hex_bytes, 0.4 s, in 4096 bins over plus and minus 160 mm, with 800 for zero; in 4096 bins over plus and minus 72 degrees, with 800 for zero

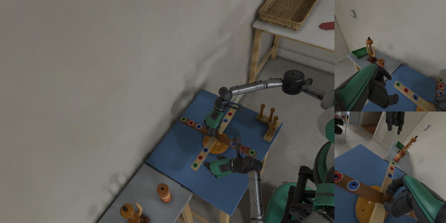R 65 1282 791, 1 100 0, -68 1 -73, 22, tips 14 27 124, 24 64 125, 6 63 125, -10 40 62, -21 39 57. L 31 1168 572, -21 77 61, 94 0 33, 28, tips 16 -17 125, 16 -77 126, 7 -43 74, -10 -40 66, -21 -39 59. Base. Camera 1401, -12 80 59, 99 15 0

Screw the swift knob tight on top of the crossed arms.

7F97FB80D802801C60ED28008008007F97F38018008008008018007DF80780D7DE800800800800800800B59800800800800800800800800800800800800800800800800800800
